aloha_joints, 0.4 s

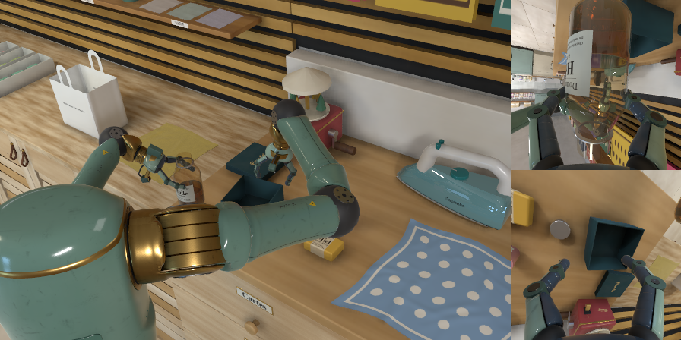R joints 48 60 -34 88 79 -92 -55, 422 -321 142, 14 23 -96, 31 92 26, 55, tips 0 -33 96, 0 32 97. L joints 56 -12 -20 48 -108 92 12, 444 -134 159, -29 -83 -47, 94 -33 0, 51, tips 0 32 96, 0 -30 97. Torso joints 464. Camera -536 -250 877, 80 -3 -59, -10 -99 -8
[0.984, -0.201, -0.350, 0.843, -1.893, 1.614, 0.215, 0.61, 0.000, 0.032, 0.096, 0.000, -0.030, 0.097, 0.830, 1.055, -0.592, 1.538, 1.379, -1.610, -0.957, 0.66, 0.000, -0.033, 0.096, 0.000, 0.032, 0.097, 0.464]

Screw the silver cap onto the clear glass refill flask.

[0.984, -0.201, -0.349, 0.844, -1.892, 1.615, 0.215, 0.44, 0.000, -0.002, 0.085, 0.000, 0.017, 0.071, 0.816, 1.072, -0.706, 1.482, 1.257, -1.606, -1.498, 0.68, 0.000, -0.034, 0.096, 0.000, 0.033, 0.097, 0.464]
